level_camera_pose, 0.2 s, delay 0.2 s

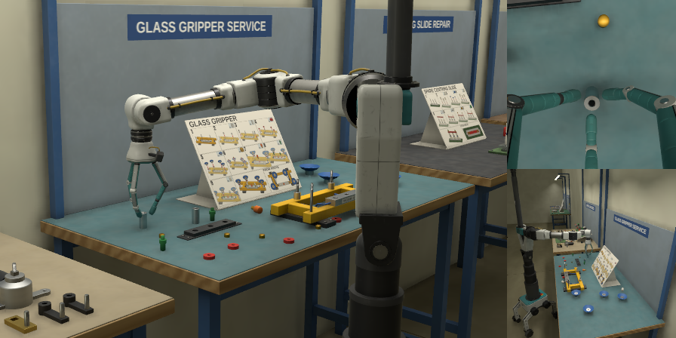R -302 569 2045, 1 100 0, -97 1 -25, 33, tips 0 -22 199, 20 11 199, -20 11 199. Base. Camera 618, 0 21 98, 100 -2 0
R425642761501600500403501475033t500500500i500500500m500500500 B500500500

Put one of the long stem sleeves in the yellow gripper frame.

R424646761501600500403501475032i500501500m500501500
